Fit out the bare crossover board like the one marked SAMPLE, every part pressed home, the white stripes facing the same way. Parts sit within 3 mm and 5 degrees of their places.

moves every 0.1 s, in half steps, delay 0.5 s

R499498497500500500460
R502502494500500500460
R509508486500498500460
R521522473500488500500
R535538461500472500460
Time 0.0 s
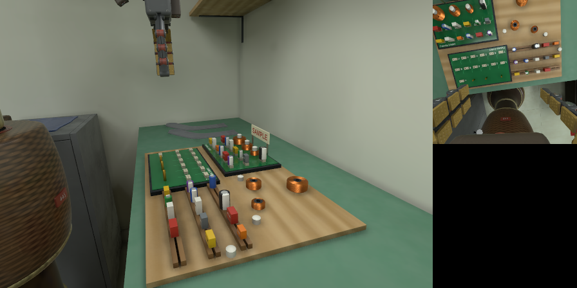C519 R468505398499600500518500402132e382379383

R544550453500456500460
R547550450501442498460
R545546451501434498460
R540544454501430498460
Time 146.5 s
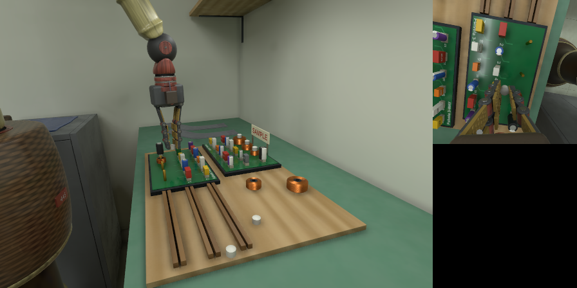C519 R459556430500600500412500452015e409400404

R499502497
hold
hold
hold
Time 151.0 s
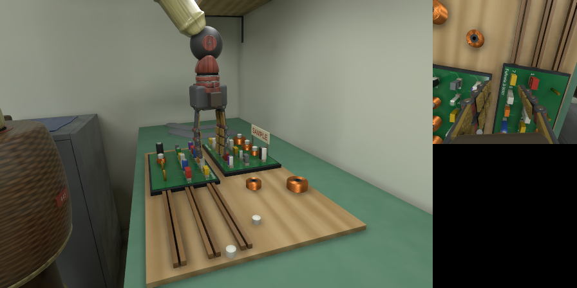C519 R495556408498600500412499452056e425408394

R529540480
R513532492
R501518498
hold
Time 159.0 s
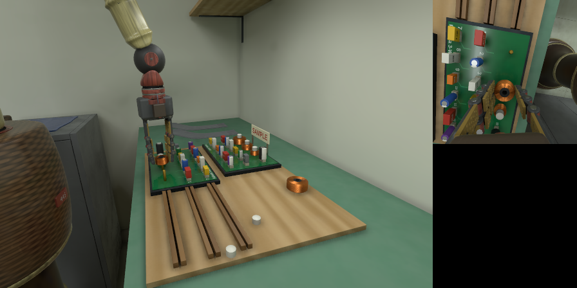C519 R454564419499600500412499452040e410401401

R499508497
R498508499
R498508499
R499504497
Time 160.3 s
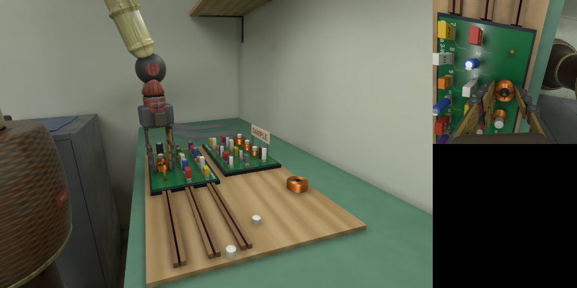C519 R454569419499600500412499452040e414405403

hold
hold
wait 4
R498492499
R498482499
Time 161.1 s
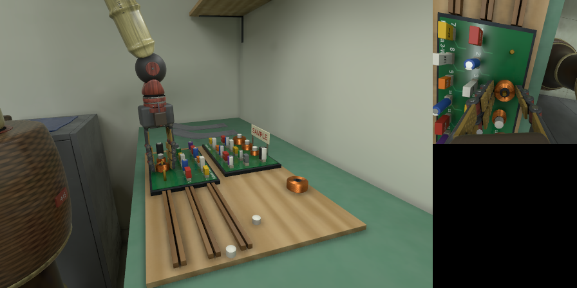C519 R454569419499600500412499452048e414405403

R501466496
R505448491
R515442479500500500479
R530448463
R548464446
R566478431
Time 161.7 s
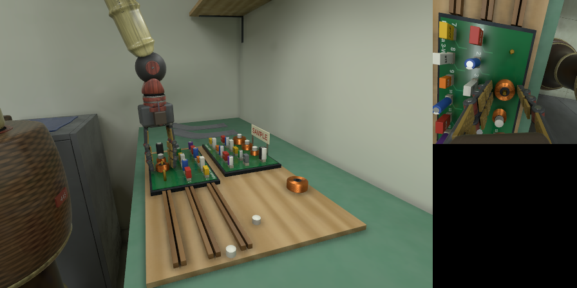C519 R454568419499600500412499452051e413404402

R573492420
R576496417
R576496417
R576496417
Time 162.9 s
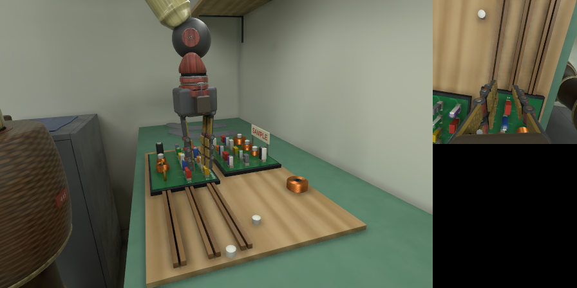C519 R487556385499600501412499452030e423405381

R554522441
R538540458
R525546474
R509542490
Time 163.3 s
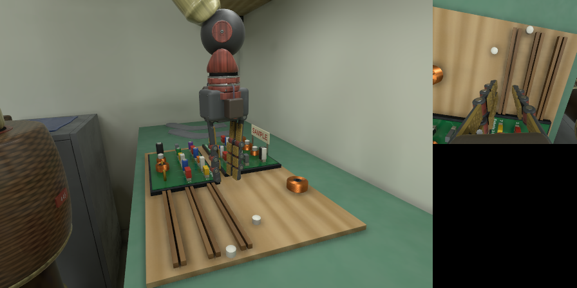C519 R501556371499600501412499452030e431411373

R503526499
R497510501
hold
hold
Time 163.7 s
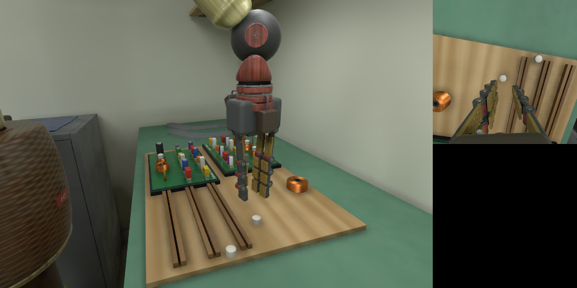C519 R515560356498600501412499452030e439420366

hold
R499496502
hold
hold
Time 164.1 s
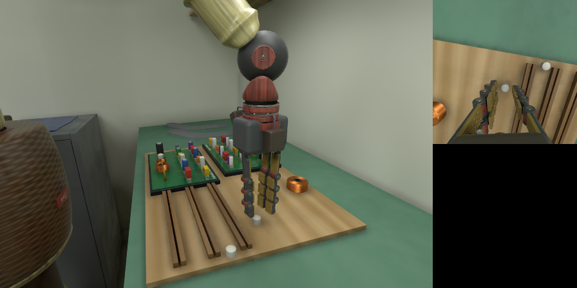C519 R517567355499600501412499452030e442425365

R498496506
hold
hold
hold
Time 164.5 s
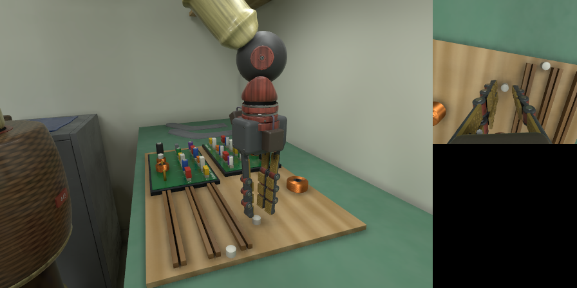C519 R517567355499600500412499452030e442425365

R496506501
R496516501
R494526500
R497526501500500500470
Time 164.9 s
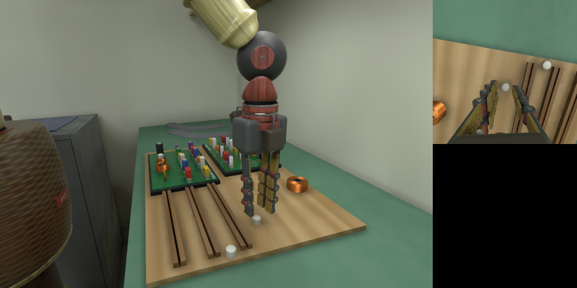C519 R517567355499600500412499452030e442425366

R496516501
R497504501
R497498501
hold
hold
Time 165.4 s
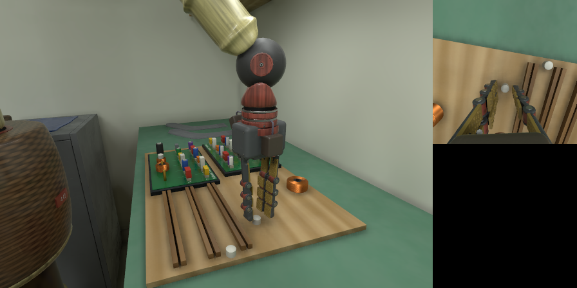C519 R517570355499600500412499452030e443427365

hold
hold
hold
R497496501
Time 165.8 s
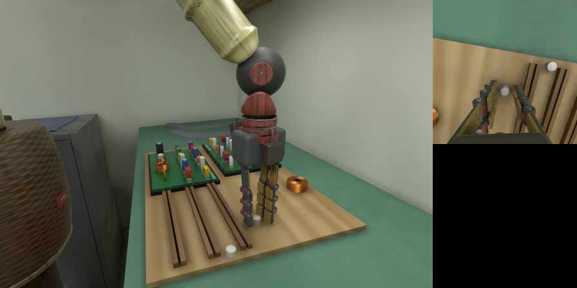C519 R517573355499600501412499452029e444429365

R497492501
R497480501
R497464501
R492446506
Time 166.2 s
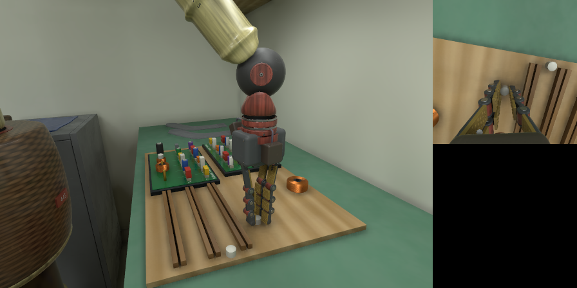C519 R517573355499600501412499452016e444429365

R485434514
R473436527
R460448542
R443464560
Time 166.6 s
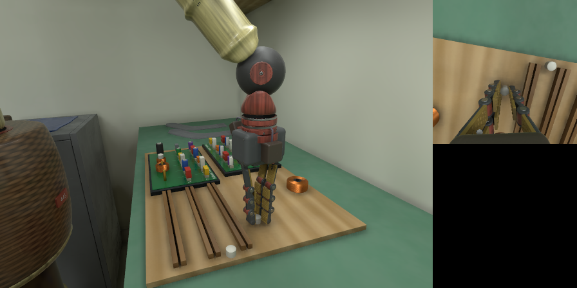C519 R517573355499600501412499452016e444428365

R431474573
R422486582
R419492584500500500500
R417498583
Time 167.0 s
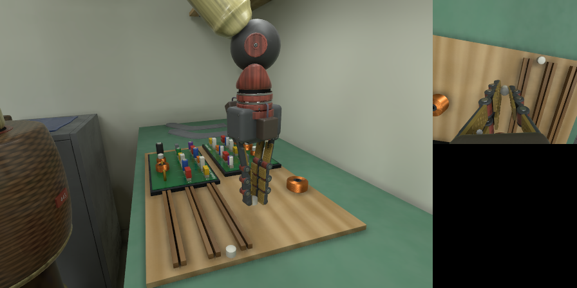C519 R514561358500600500412500452015e438419367

R417498583
R417498583
R420496582
R420498582
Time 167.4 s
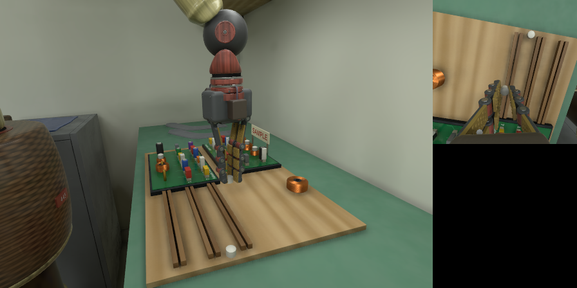C519 R503556369500600500412500452015e429410375

R420498582
R418500581
R420500582
R426502575
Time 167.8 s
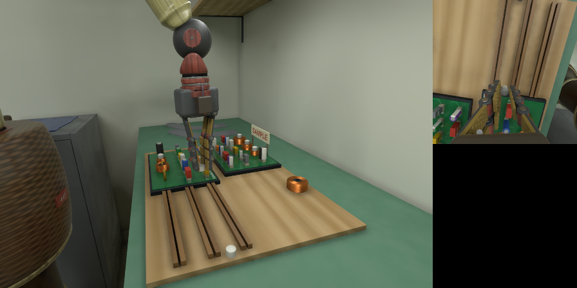C519 R487556386500600499412500452015e421404384

R433506565
R454510546
R473512527
R489510509
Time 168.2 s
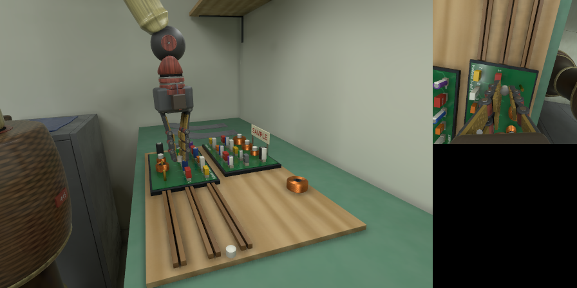C519 R469556405500600499412500452015e412399392

R496508501
hold
hold
hold
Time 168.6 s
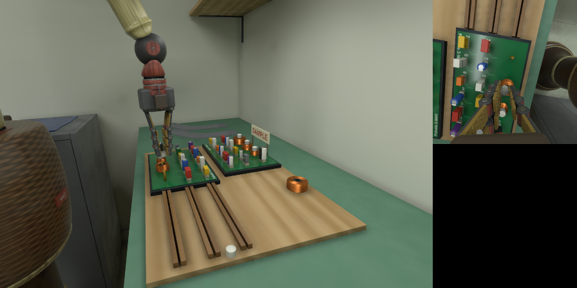C519 R456558418500600499412499452015e407398399

hold
hold
R499498496
R498498493
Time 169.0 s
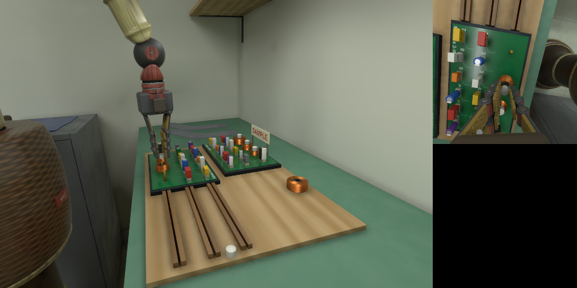C519 R454560420499600500412499452015e408399400

hold
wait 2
R499502497
R499506497
R499508497
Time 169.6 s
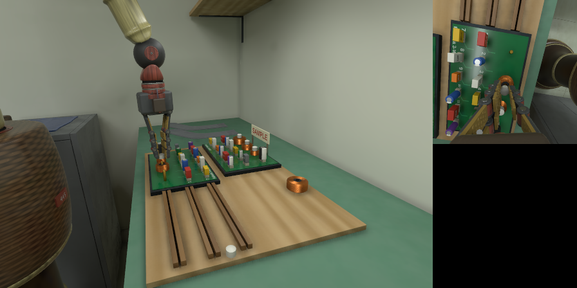C519 R454560419499600500412499452015e408399400

R501506498
R499506497
R499506497
R499510497
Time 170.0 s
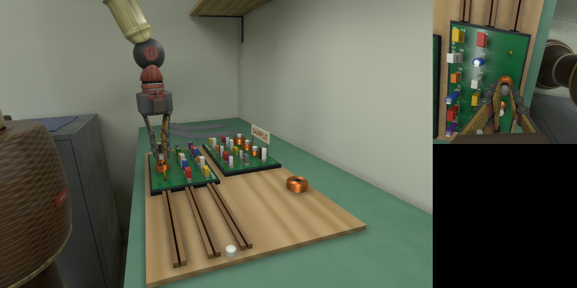C519 R454561419499600500412499452015e408399400

R499512497
R499514497
R497512497
R497516497
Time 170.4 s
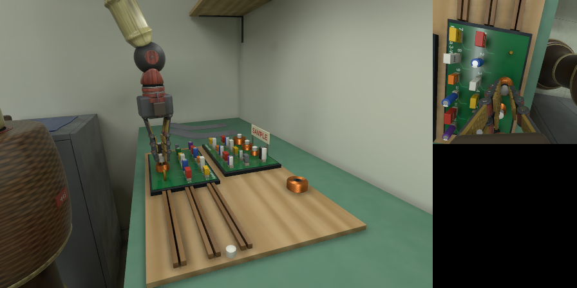C519 R454563419499600500412499452015e409401401

R497520497
hold
R497522497
hold
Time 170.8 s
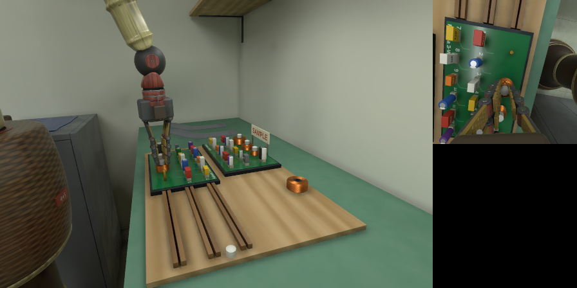C519 R454565419499600500412499452015e411402401

hold
R497510497500500500515
R499500497
R499498497
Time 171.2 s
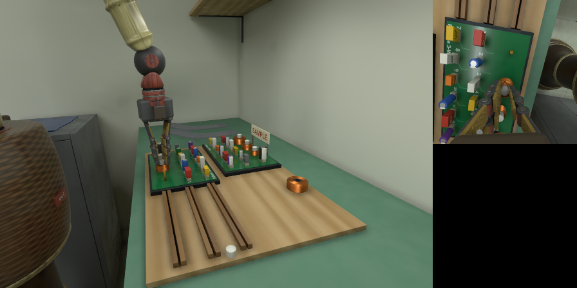C519 R454565419499600500412499452015e411403402

hold
hold
hold
hold
R497494497
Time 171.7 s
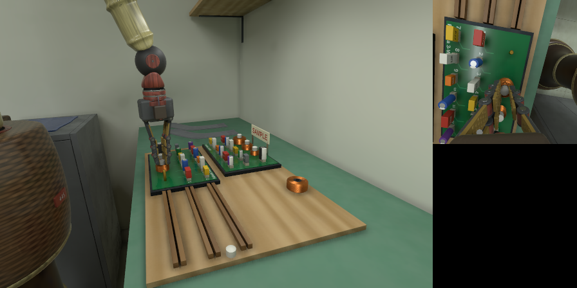C519 R454565419499600500412499452015e411403402

R499484497
R501472498
R513462493
R529458488500500500537
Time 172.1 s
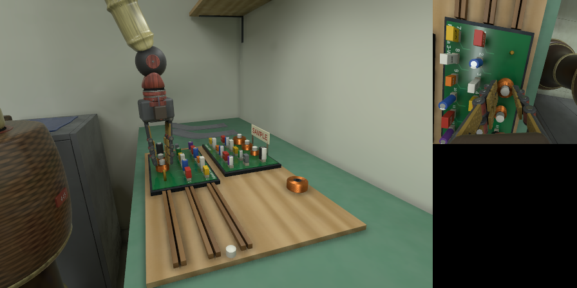C519 R455565419499600500412499452031e411402401

R559466479
R582482471
R601494465
R606498464
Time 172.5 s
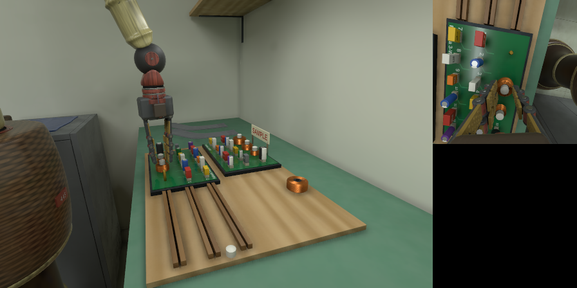C519 R454563419499600500412499452031e409401401

R608496463
R606496462
R606496462
R606496462
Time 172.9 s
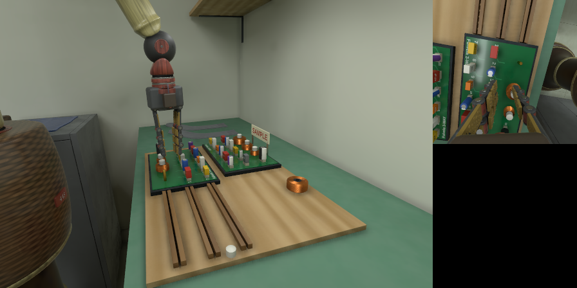C519 R465556415499600500412499452032e411400397

R608496465
R608496463
R608498463
R608496463
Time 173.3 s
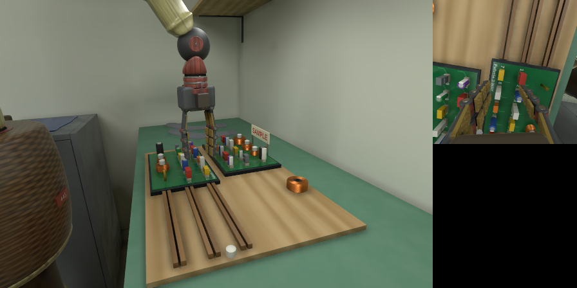C519 R487556409498600500412498452064e423406394

R608496465
R606496464
R601500465
R594504467
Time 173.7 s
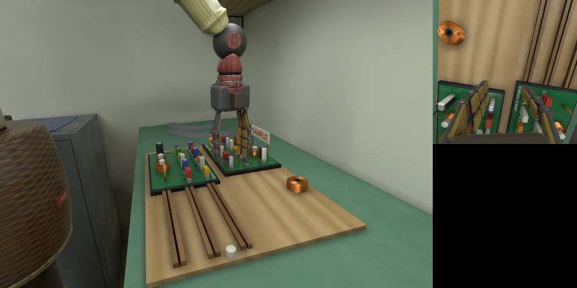C519 R509556402498600500412498452068e434415390

R575520475
R552536483
R526542491
R509532497
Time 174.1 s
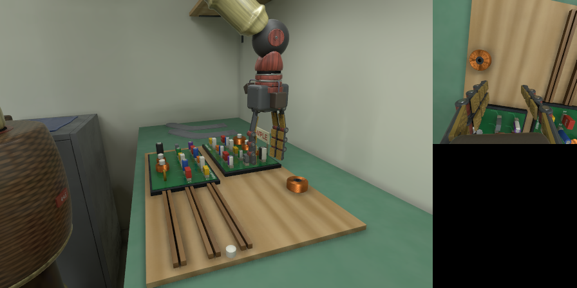C519 R532556395498600500412498452068e446428387

R498514499
hold
R497496501
hold
